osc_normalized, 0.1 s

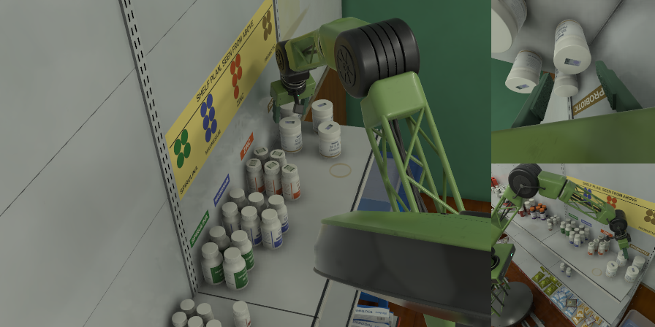R 1025 -67 111, 35 -1 -94, 2 100 0, 71. Base. Camera -385 528 1145, 75 -24 -61, -38 -92 -11

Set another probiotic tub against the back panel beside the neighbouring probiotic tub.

[-0.006, 0.003, 0.001, -0.005, 0.001, -0.019, -0.36, 0.000, 0.000, 0.000]
